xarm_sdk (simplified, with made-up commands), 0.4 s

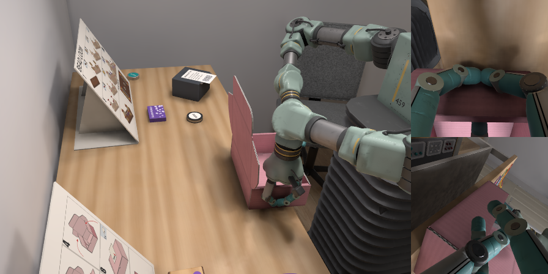R 351 -117 46, 22 90 -37, 9 36 93, 30, tips 0 34 130, 13 13 155, -16 7 156. L 496 85 28, 0 0 -100, 90 45 0, 6, tips 0 9 143, 7 -1 142, -14 -8 146. Base. Camera 850 680 675, -21 -79 -57, -97 23 4
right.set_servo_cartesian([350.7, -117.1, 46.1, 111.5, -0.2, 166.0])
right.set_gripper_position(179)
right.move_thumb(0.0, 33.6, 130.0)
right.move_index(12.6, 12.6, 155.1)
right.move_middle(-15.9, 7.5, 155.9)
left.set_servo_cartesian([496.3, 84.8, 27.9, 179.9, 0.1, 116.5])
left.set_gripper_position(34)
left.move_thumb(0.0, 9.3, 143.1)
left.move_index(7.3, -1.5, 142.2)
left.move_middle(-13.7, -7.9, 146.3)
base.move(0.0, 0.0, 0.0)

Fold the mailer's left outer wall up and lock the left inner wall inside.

right.set_servo_cartesian([375.8, -135.2, 33.4, 110.4, 0.2, 165.1])
right.set_gripper_position(181)
right.move_thumb(0.0, 33.3, 130.4)
right.move_index(12.5, 12.7, 155.2)
right.move_middle(-15.8, 7.5, 155.9)
left.set_servo_cartesian([505.5, 72.0, 26.7, 179.9, -0.1, 115.6])
left.set_gripper_position(0)
left.move_thumb(1.0, 5.0, 140.6)
left.move_index(4.3, -2.3, 141.6)
left.move_middle(-4.5, -1.2, 141.9)
base.move(0.0, -0.1, 0.0)
